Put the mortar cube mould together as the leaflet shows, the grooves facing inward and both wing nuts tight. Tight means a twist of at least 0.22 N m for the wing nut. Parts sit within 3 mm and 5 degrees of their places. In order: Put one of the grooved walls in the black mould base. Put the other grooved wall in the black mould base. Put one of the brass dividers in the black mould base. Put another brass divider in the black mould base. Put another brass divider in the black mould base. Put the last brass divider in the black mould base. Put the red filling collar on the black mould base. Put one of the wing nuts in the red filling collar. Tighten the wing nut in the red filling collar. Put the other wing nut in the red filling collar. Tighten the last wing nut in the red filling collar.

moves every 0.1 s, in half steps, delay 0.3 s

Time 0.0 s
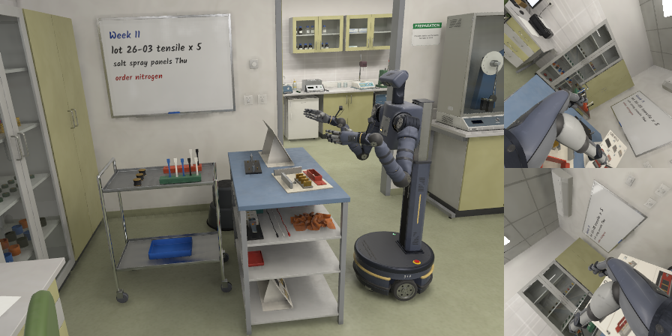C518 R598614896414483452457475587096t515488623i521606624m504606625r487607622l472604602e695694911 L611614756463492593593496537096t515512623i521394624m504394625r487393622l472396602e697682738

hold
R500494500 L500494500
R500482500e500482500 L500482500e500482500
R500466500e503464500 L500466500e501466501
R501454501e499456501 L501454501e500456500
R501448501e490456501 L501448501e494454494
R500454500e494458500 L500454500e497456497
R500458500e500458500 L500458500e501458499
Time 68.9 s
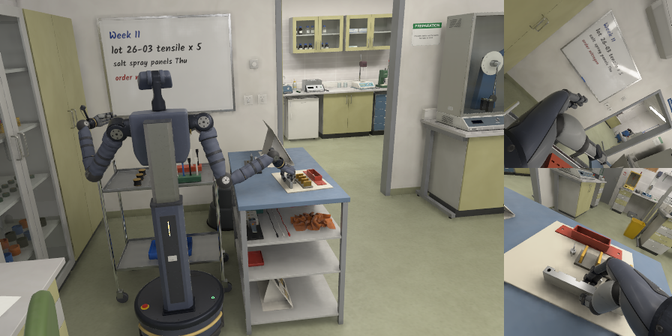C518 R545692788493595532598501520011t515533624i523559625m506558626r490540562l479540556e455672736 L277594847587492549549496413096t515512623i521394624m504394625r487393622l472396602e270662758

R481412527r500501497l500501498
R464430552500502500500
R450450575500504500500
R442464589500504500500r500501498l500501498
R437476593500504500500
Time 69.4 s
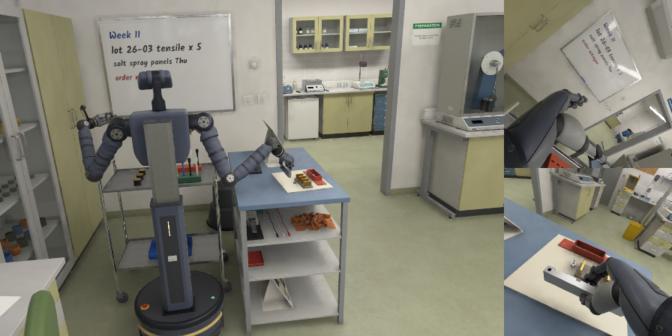C518 R541673794494594532598500519011t515533624i523559625m506558626r490541558l479540553e462670737 L277594847587492549549496413096t515512623i521394624m504394625r487393622l472396602e270662758

R436482594500506500500
R435486596t502522491r499501499
R436488597501504501500
R436492597501504501500
R435492596500504500500
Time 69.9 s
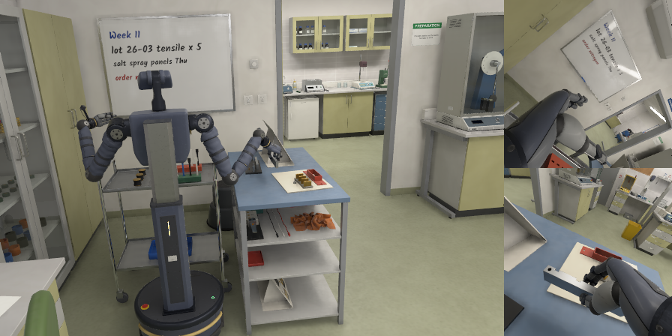C518 R524668819495595532599500515011t515533624i523559625m506558626r490542556l478541551e462673752 L277594847587492549549496413096t515512623i521394624m504394625r487393622l472396602e270662758

R435496596500504500500
R436498594501504501500
R436500594501504501500
R436502594500504500500
R437506593500504500500e477490565
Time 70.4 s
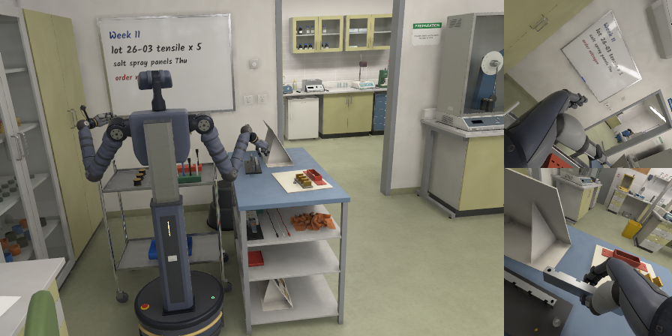C518 R507668847496595532600501510011t514533624i523559625m506558626r490542556l478541551e458674771 L277594847587492549549495413096t515512623i521394624m504394625r487393622l472396602e270662758

R440510587501504501500e474490559
R447518575503504500500e470494549
R457530562e470496535
R473542538500502500500e479502510
R487550513
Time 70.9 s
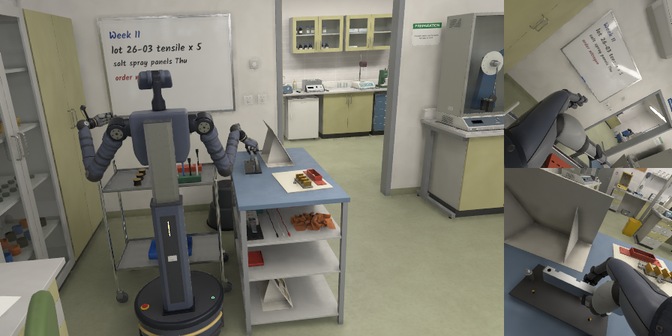C518 R491673872498594533600501506011t514533624i523559625m506558626r490542556l478541551e451672788 L277594847587492549549495413096t515512623i521394624m504394625r487393622l472396602e270662758

R497544497
R500530494
R500510497
hold
R499492499
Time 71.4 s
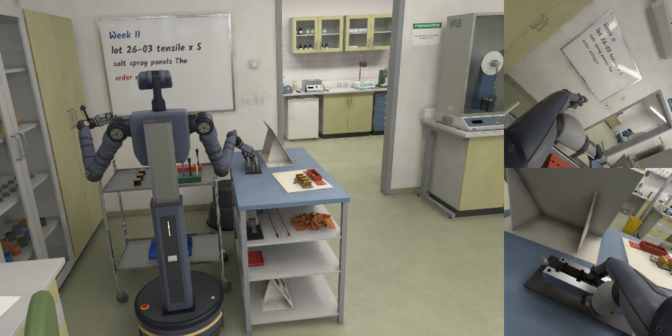C518 R487686877498595533600501505011t514533624i523559625m506558626r490542556l478541551e447673787 L277594847587492549549496413096t515512623i521394624m504394625r487393622l472396602e270662758

hold
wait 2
R499492496
R499490496
hold
Rt503522492m500486492r500501500
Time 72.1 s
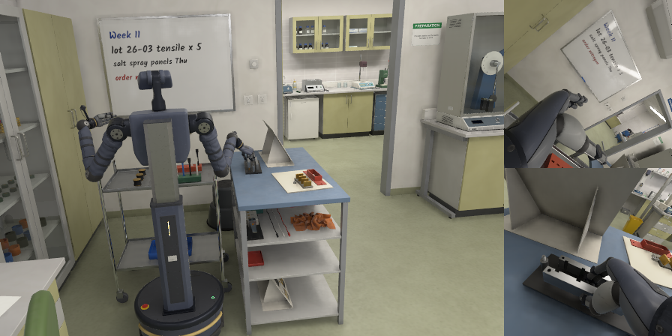C518 R487686877498594533600501505011t514533624i523559625m506558626r490542556l478541551e447673787 L277594847587492549549495413096t515512623i521394624m504394625r487393622l472396602e270662758

hold
hold
R499494499499502499500
R499496499497502494500
R499498499497502494500
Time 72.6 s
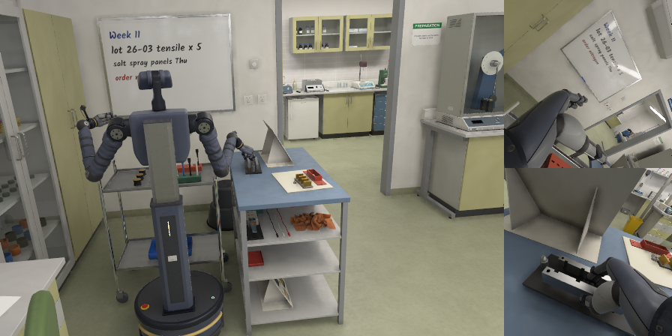C518 R487686877498594533600501505011t514532624i523558625m508558626r490543556l478541551e447673787 L277594847587492549549495413096t515512623i521394624m504394625r487393622l472396602e270662758

R500500497
R499502499
R497504497
R497504497
R500504497t504524491i499491497m497487494
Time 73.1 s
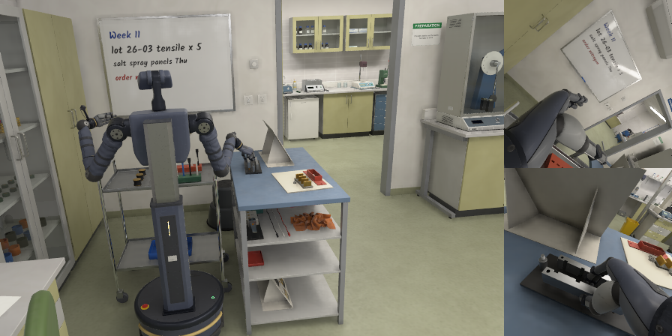C518 R487688877501595531600498503011t514532624i523558625m508558626r490543556l478541551e447673787 L277594847587492549549495413096t515512623i521394624m504394625r487393622l472396602e270662758

R500504497
R499504499
R499502499
R499502499
R499502496
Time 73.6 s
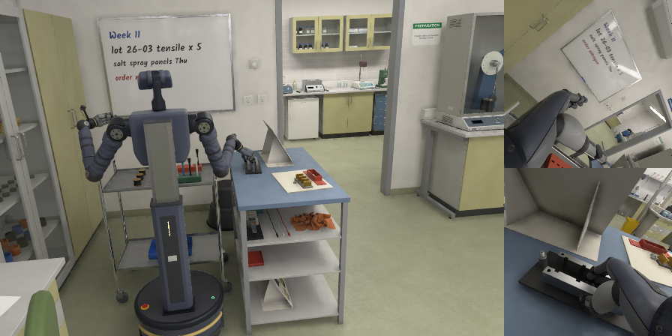C518 R487691877501595531600498503011t514533624i524558625m506558626r490543556l478541551e446674786 L277594847587492549549495413096t515512623i521394624m504394625r487393622l472396602e270662758

hold
hold
R499498499
hold
R500494497
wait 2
